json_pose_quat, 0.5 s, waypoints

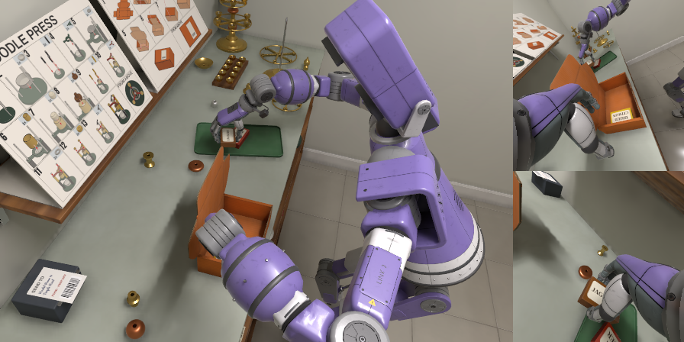R 547 -231 107, 1 -2 -100, 93 36 0, 47, tips 15 16 124, 21 78 125, 4 78 125, -13 78 122. L 400 268 208, 0 0 -100, -34 94 0, 75, tips 15 -2 124, 21 -92 125, 4 -91 125, -13 -92 122. Base. Camera 249 799 1000, 13 -71 -69, -96 -25 8
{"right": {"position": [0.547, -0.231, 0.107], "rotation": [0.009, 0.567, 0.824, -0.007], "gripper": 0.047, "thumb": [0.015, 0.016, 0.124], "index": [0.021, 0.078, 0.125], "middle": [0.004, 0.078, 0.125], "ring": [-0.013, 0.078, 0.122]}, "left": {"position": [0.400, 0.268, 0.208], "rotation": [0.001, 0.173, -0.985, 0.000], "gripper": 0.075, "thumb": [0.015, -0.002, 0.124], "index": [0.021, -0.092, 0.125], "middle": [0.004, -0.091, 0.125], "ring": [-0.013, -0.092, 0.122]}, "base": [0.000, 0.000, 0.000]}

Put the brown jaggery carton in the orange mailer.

{"right": {"position": [0.435, -0.123, 0.104], "rotation": [0.010, 0.306, 0.952, 0.010], "gripper": 0.032, "thumb": [0.015, 0.031, 0.122], "index": [0.021, 0.070, 0.124], "middle": [0.004, 0.073, 0.124], "ring": [-0.012, 0.076, 0.122]}, "left": {"middle": [0.004, -0.092, 0.125]}}
